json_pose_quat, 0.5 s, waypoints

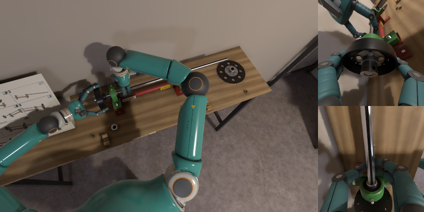R 559 -159 107, 0 2 -100, -100 1 0, 12, tips 0 -16 144, 12 13 146, -12 14 145. L 554 -34 107, 35 -89 -28, -64 -2 -77, 106, tips 0 60 146, 12 -63 148, -12 -64 147. Base. Camera 108 -150 841, 39 -16 -91, -35 -94 1
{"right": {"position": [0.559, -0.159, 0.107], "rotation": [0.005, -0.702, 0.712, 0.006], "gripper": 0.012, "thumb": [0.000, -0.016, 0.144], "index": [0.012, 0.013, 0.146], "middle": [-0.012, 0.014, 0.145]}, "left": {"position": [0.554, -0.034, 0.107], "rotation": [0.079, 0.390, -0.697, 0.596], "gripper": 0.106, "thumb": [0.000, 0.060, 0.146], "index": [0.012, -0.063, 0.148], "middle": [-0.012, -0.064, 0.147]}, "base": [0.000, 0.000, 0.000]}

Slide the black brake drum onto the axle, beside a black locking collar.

{"right": {"position": [0.558, -0.139, 0.109], "rotation": [0.008, -0.703, 0.711, 0.007], "gripper": 0.000, "thumb": [0.000, 0.003, 0.135], "index": [0.012, 0.000, 0.140], "middle": [-0.012, 0.000, 0.139]}, "left": {"position": [0.554, -0.034, 0.108], "rotation": [0.079, 0.390, -0.697, 0.597], "gripper": 0.091, "thumb": [0.000, 0.023, 0.145], "index": [0.012, -0.039, 0.150], "middle": [-0.012, -0.039, 0.149]}}
